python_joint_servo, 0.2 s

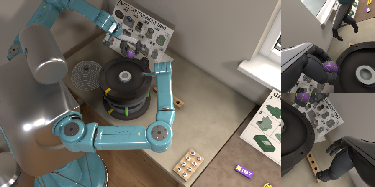R joints 104 44 -85 99 83 -62 17, 578 -142 981, -1 0 -100, 77 64 -1, 64, tips 15 7 124, 22 85 126, 4 86 125. L joints 125 28 -95 106 81 -67 55, 523 33 1053, 1 0 -100, -89 46 0, 34, tips 15 -22 124, 22 -71 125, 4 -71 125. Torso joints 230. Base. Camera 9 -752 2050, 34 46 -82, 81 -59 0
right.servo_j([1.816, 0.768, -1.476, 1.721, 1.449, -1.074, 0.302])
right.gripper.move(0.064)
right.move_thumb(0.015, 0.007, 0.124)
right.move_index(0.022, 0.085, 0.126)
right.move_middle(0.004, 0.086, 0.125)
left.servo_j([2.177, 0.494, -1.661, 1.853, 1.420, -1.175, 0.967])
left.gripper.move(0.034)
left.move_thumb(0.015, -0.022, 0.124)
left.move_index(0.022, -0.071, 0.125)
left.move_middle(0.004, -0.071, 0.125)
torso.move(0.230)
base.move(0.000, 0.000, 0.000)

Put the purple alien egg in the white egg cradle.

right.servo_j([1.817, 0.768, -1.476, 1.721, 1.448, -1.075, 0.303])
right.move_index(0.022, 0.086, 0.126)
right.move_middle(0.004, 0.087, 0.125)
left.servo_j([2.216, 0.407, -1.698, 1.976, 1.354, -1.251, 1.306])
left.gripper.move(0.019)
left.move_thumb(0.016, -0.036, 0.121)
left.move_index(0.021, -0.063, 0.123)
left.move_middle(0.004, -0.066, 0.123)
